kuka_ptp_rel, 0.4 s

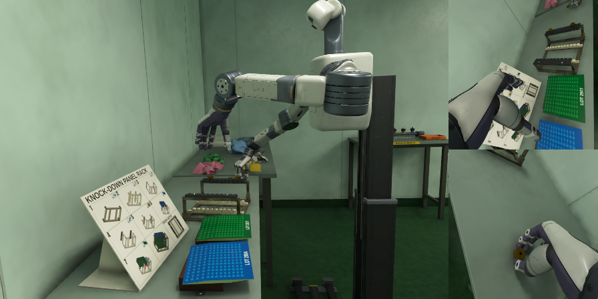R joints 25 55 -33 28 119 -62 -102, 439 -615 838, 0 0 -100, 77 64 0, 21, tips 15 26 125, 25 63 126, 7 63 126, -10 40 66, -22 39 60. L joints 55 77 -51 116 96 -61 -17, 476 294 1174, 0 -1 -100, -64 77 0, 96, tips 15 12 123, 21 -106 124, 4 -106 125, -13 -107 122, -28 -104 102. Torso joints 872. Base. Camera 357 1312 1336, 10 -98 -16, -99 -9 -5

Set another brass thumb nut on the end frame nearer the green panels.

R: PTP_REL {A1 -0.61, A2 0.68, A3 0.03, A4 1.60, A5 0.04, A6 0.06, A7 0.62}
R: GRIP(3.8)
R: SET_thumb({thumb_x 0.9, thumb_y 12.5, thumb_z -3.2})
R: SET_index({index_x -1.6, index_y -4.2, index_z -2.4})
R: SET_middle({middle_x -1.0, middle_y -6.0, middle_z -2.5})
R: SET_ring({ring_x 0.1, ring_y -0.8, ring_z -3.5})
R: SET_little({little_x 1.1, little_y 0.6, little_z -4.1})
L: PTP_REL {A1 -0.03, A2 0.07, A3 0.00, A4 0.03, A5 0.04, A6 0.05, A7 -0.04}
